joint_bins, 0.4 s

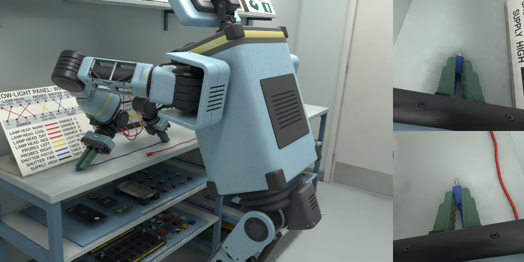R joints 122 3 -126 93 96 -92 -2, 436 -124 866, -1 -61 -79, -100 3 -1, 11. L joints 121 27 -131 107 77 -100 -9, 438 304 866, 0 74 -67, 100 0 0, 11. Torso joints 437. Base. Camera -550 1058 1338, 55 -79 -27, -81 -58 5

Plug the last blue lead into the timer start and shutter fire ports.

140 131 138 135 136 118 127 0 141 132 136 138 138 118 125 0 128 128 128 128
